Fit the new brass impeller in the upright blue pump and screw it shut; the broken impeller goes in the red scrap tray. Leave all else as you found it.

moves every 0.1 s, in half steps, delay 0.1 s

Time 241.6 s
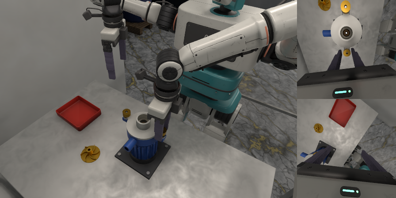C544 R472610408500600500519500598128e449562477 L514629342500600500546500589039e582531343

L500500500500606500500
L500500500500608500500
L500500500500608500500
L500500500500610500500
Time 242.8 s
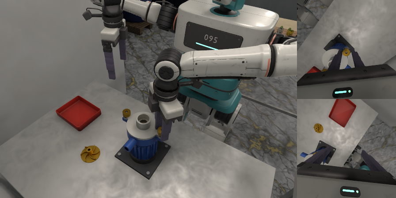C544 R472610408500600500519500598128e449562477 L514629342500600500524500403039e586547328

L499500502500610500500e503516492
L500500500500608500500
L500500500500608500500
L500502500500610500500
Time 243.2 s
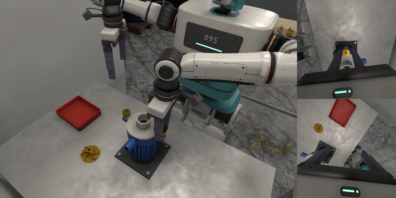C544 R472610408500600500520500598128e449562477 L514629342500600499444499417039e587552326

L500500500500610500500
L500500500501608498500e500512496
L500500500500608500500
L499500502500610500500
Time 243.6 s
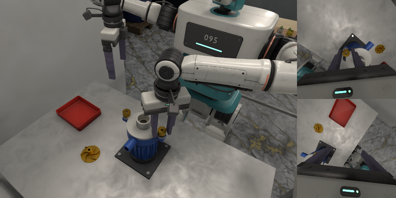C544 R472610408500600500520500598128e449562477 L514629342500600500401500486039e587556324

L500500500500610500500
L500500500500610500500
L502500501498610499500
L500500500498602499461e498508499
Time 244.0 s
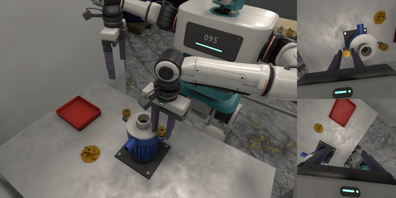C544 R472610408500600500519500598128e449562477 L514629342500600501424499564039e587560323

L500502500500568500500
L500500500500532500500
L500500500
hold
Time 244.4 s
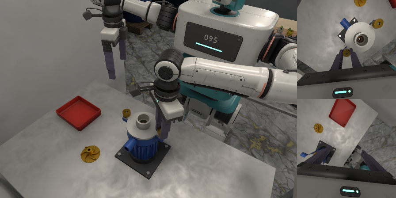C544 R472610408500600500519500598128e449562477 L514629343500600500467500594028e586562322

hold
hold
hold
L500500500500456500500
L500500500500412500500
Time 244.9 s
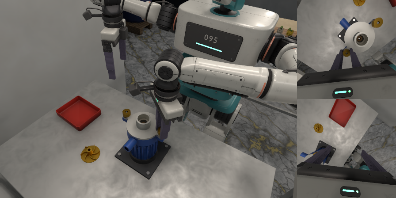C544 R472610408500600500520500598128e449562477 L514629342500600500463500593027e586562322

L500500500500398500500e500484504
L497500501500398500500
L497500501500398500500
L497500501500396500500
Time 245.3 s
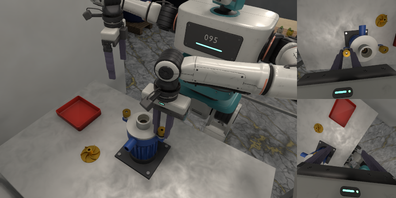C544 R472610408500600500519500598128e449562477 L514629342500600500409500541027e587559323

L497500501500396500500e500480507
L497500501500398500500
L494500501500398500500
L494500501500396500500
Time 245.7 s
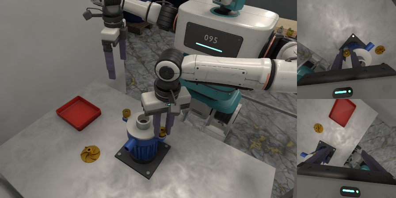C544 R472610408500600500519500598128e449562477 L514629342500600500407500464027e587555324

L494500501500396500500
L493500500500396500500e498478511
L493500500499396502500
L494500499499396502500
